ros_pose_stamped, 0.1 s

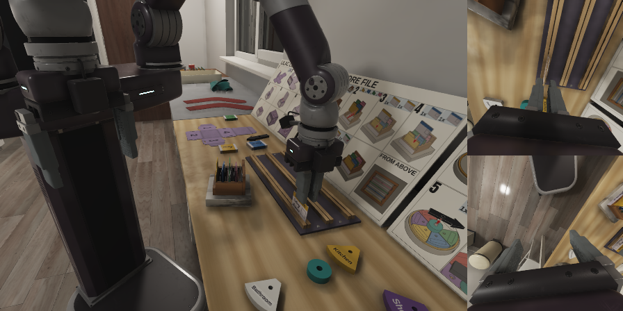R 322 -137 979, 0 0 -100, 0 100 0, 94. L 520 170 837, 0 0 -100, 59 81 0, 13. Base. Camera 665 -261 1140, -55 71 -44, 79 62 0
right_pose: {position: {x: 0.3223, y: -0.1370, z: 0.9788}, orientation: {x: 0.000, y: -1.000, z: 0.000, w: 0.001}}
right_gripper: {position: 0.0940}
left_pose: {position: {x: 0.5198, y: 0.1699, z: 0.8368}, orientation: {x: -0.312, y: -0.950, z: 0.000, w: 0.000}}
left_gripper: {position: 0.0130}
base: {forward: 0.0000, left: 0.0000, turn_left: 0.000}

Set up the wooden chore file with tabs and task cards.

right_pose: {position: {x: 0.3224, y: -0.1371, z: 0.9787}, orientation: {x: 0.000, y: -1.000, z: 0.000, w: 0.001}}
left_pose: {position: {x: 0.5196, y: 0.1691, z: 0.8318}, orientation: {x: -0.312, y: -0.950, z: 0.000, w: 0.000}}
